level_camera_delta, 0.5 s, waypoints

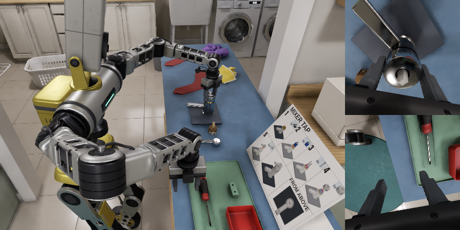R 44 701 514, 1 100 0, 100 -1 7, 58. L 199 761 1132, 0 100 0, 76 0 66, 57. Base. Camera 882, 0 62 79, 100 0 0

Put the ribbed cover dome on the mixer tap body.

R500500500501500501500 L500504500500594500490 B499500500
